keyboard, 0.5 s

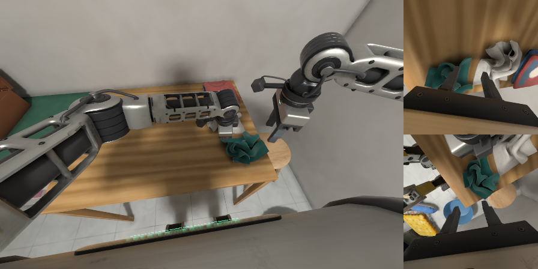R 208 323 240, 0 100 0, 19 0 98, 51. L 94 456 334, 13 96 25, 3 -25 97, 50. Base. Head -8 55. Camera 542, 0 82 57, 100 0 0

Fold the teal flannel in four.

L> f8 w4 k3 q17 l4
